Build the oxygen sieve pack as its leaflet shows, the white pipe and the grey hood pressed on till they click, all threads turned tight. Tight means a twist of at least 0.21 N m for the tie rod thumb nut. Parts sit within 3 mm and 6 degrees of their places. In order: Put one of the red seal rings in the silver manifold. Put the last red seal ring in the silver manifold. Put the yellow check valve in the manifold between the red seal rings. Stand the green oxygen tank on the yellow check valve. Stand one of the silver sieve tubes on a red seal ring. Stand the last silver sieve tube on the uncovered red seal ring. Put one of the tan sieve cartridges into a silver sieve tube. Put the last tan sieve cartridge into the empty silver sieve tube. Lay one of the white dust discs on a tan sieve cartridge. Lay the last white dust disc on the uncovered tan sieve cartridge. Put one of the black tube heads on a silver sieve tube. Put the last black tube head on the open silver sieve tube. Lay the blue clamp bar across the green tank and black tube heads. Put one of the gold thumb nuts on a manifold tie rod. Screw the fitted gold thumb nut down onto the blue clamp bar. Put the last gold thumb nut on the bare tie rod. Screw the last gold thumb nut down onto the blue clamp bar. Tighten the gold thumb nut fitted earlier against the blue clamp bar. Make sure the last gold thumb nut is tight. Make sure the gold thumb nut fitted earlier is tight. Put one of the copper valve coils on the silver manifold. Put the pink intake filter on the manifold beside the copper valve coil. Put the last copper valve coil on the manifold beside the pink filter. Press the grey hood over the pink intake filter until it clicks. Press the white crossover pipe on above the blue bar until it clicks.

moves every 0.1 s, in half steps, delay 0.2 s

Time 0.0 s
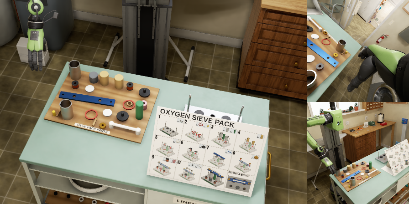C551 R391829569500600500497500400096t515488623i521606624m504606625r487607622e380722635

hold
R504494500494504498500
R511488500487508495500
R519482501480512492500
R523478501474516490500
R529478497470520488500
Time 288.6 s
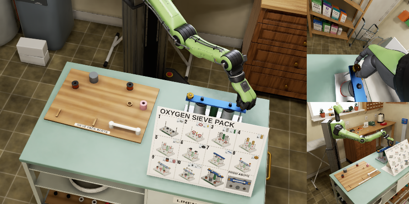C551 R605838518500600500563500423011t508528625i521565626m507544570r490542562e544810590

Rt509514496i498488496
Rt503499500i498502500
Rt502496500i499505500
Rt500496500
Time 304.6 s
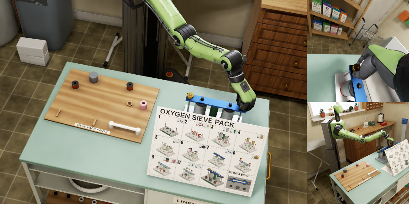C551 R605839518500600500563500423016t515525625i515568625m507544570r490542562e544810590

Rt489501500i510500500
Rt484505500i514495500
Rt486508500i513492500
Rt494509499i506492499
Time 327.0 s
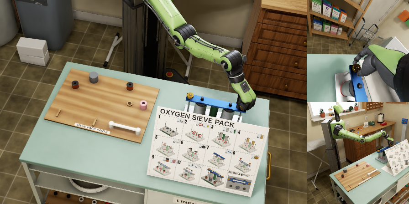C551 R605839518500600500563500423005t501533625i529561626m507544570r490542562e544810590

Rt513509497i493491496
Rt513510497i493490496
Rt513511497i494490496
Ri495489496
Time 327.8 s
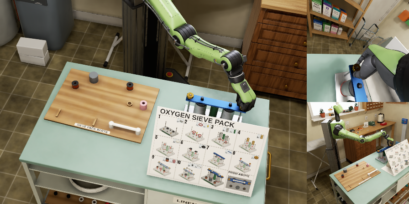C551 R605839518500600500563500423014t513526625i515566625m507544570r490542562e544810590

Rt496498500i505502500
Rt488501500i511498500
Rt484506500i515494500
Rt487508500i513493500
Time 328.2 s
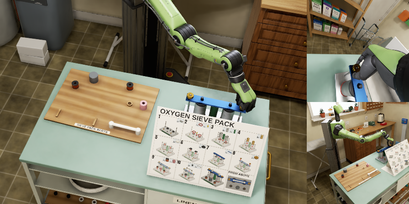C551 R605839518500600500563500423019t510523625i521570626m507544570r490542562e544810590

Rt496509499i505492499
Rt505512499i497489498
R500500500t510513499i492487497
Rt511508500
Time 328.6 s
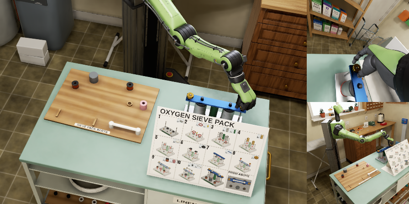C551 R605839518500600500563500423004t499533625i531560625m507544570r490542562e544810590

Rt511507500i494491497
Rt511507499i494491496
Rt512508498i494491496
Rt512509497i493491496
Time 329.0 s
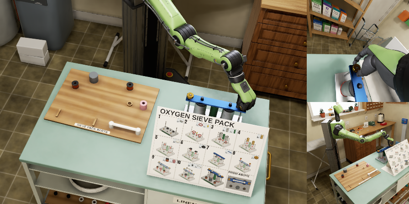C551 R605839518500600500563500423006t502532625i528561626m507544570r490542562e544810590

Rt513509497i493491496
Rt513510497i493490496
Rt512512497i494489496
Rt511513497
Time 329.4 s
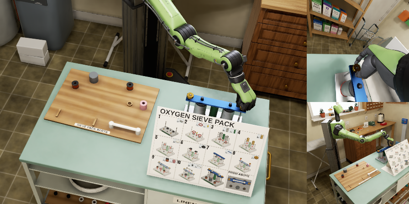C551 R605839518500600500563500423012t508528624i521565626m507544570r490542562e544810590

Rt506500500i497501500
Rt504497500i499503500
Rt502496500i499505500
Rt498497500i502503500
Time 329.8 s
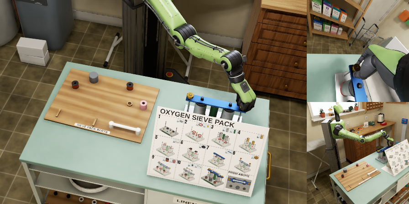C551 R605839518500600500563500423016t514526625i515568626m507544570r490542562e544810590

Rt491500500i509500500
Rt485504500i514495500
Rt485507500i514493500
Rt492508499i508492499
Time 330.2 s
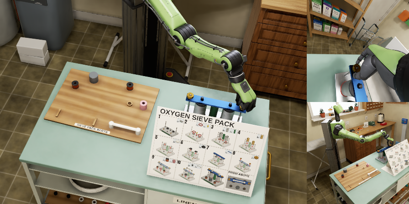C551 R605839518500600500563500423017t506525625i524569626m507544570r490542562e544810590

Rt502510499i500491498
Rt509513499i494488497
Rt510512499i493488497
Rt511508500i494491498
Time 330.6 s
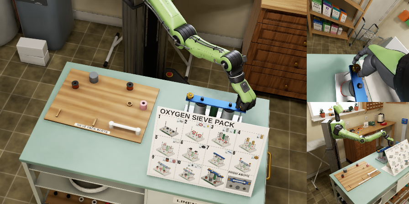C551 R605839518500600500563500423004t500534624i531560625m507544570r490542562e544810590

Rt511507499i494491497
Rt511507498i493491496
Rt512508498i493491496
Rt513509497i493491496
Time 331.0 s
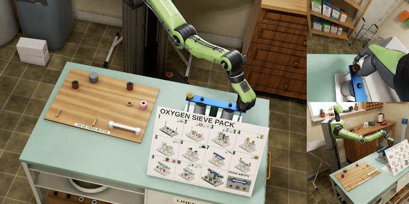C551 R605839518500600500563500423007t502531625i528561625m507544570r490542562e544810590

Rt513510497i493490496
Rt513511497i494489496
Rt512513497i495488496
hold
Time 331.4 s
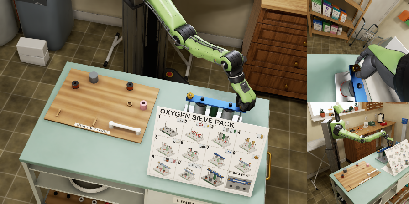C551 R605839518500600500563500423012t509528624i519565625m507544570r490542562e544810590

Rt504498500i498502500
Rt503496500i500505500
Rt500496500i501504500
Rt495498500i507502500
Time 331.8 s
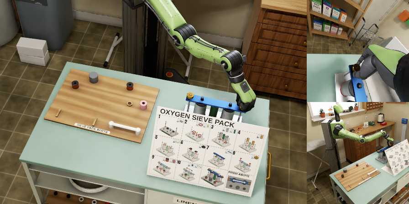C551 R605839518500600500563500423016t514525625i515568625m507544570r490542562e544810590

Rt487502500i512498500
Rt484506500i515494500
Rt488508500i510492500
Rt498510499i503491499
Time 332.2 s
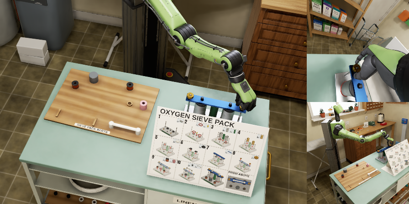C551 R605839518500600500563500423016t503525625i528568625m507544570r490542562e544810590

Rt507512499i496489498
Rt510513499i493487497
Rt511508500i494491498
Ri494491497
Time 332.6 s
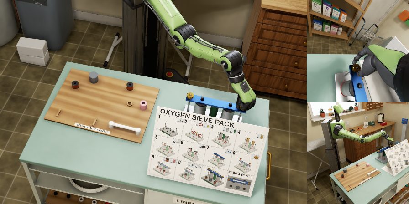C551 R605839518500600500563500423003t500534625i530560625m507544570r490542562e544810590

Rt511507498i494491496
R500502500t512508498i493491496
Rt513509497i493491496
Rt513510497i493491496
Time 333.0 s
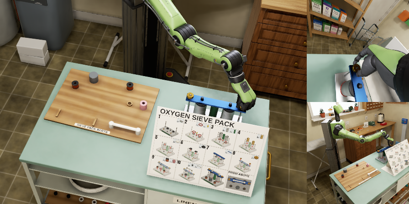C551 R605839518500600500563500423007t503531625i527562626m507544570r490542562e544810590

Rt513511497i493490496
Rt513512497
Ri497488497
Rt505499500i497501500
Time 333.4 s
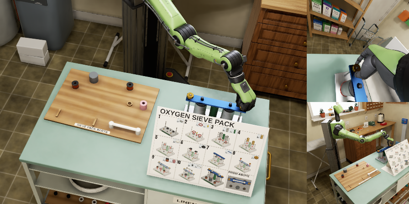C551 R605839518500600500563500423013t510528625i517565625m507544570r490542562e544810590

Rt504496500i499504500
Rt503496500i500504500
Rt498497500i504503500
Rt490501500i510499500
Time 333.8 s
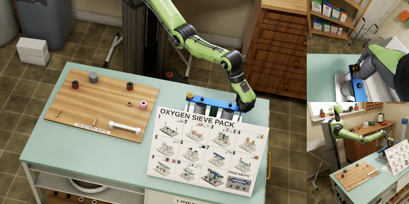C551 R605839518500600500563500423018t514524625i515569626m507544570r490542562e544810590

Rt485505500i514495500
Rt485507500i513493500
Rt493508499i506492499
Rt503511499i498490498
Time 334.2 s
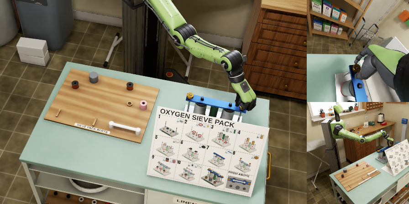C551 R605839518500600500563500423013t500527625i530566626m507544570r490542562e544810590

Rt510513499i494488497
Rt512508500i494490497
Ri494491497
Rt511507499
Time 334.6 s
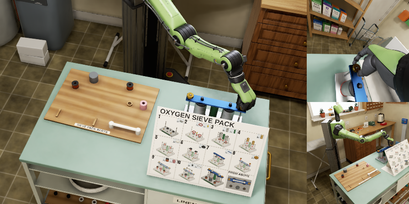C551 R605839518500600500563500423003t500534624i530560625m507544570r490542562e544810590

Rt511507499i493491497
Rt513508498i493491496
Rt513509497i492491496
Rt514510497
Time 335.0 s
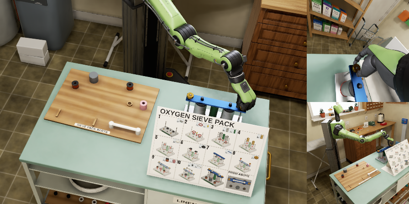C551 R605839518500600500563500423008t503531625i525562626m507544570r490542562e544810590

Rt513511497i494489496
Rt512512497
Rt507499500i496501500
Rt505498500i498503500
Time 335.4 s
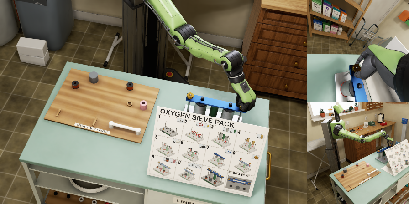C551 R605839518500600500563500423013t510527625i517565625m507544570r490542562e544810590

Rt505496500i499505500
Rt500497500i501503500
Rt493499500i507501500
Rt486503500i513497500
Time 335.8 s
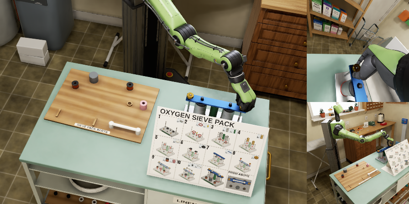C551 R605839518500600500563500423018t515524625i515570625m507544570r490542562e544810590

Rt485507500i515493500
Rt490508500i509492500
R500502500t499510500i501491499
Rt507512499i495489497
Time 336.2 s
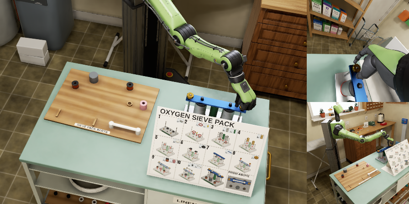C551 R605839518500600500563500423011t498529625i532564626m507544570r490542562e544810590

Rt510513498i493488496
Rt511508499i494490497
Rt511506500i494491497
Rt512506499i494491496
